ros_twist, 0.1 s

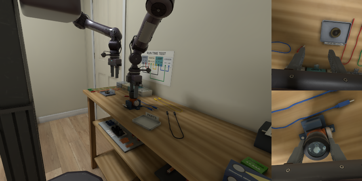R 423 -49 879, 0 0 -100, -22 -98 0, 51. L 425 192 953, 0 0 -100, -3 100 0, 52. Base. Camera -39 -664 1117, 59 76 -27, 80 -60 4

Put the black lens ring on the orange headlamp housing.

right_twist: {linear: {x: 0.000, y: 0.000, z: 0.000}, angular: {x: -0.01, y: -0.04, z: -2.01}}
right_gripper: {position: 0.038}
left_twist: {linear: {x: 0.000, y: 0.000, z: 0.000}, angular: {x: 0.00, y: 0.00, z: 0.00}}
left_gripper: {position: 0.052}
cmd_vel: {linear: {x: 0.000, y: 0.000}, angular: {z: 0.00}}
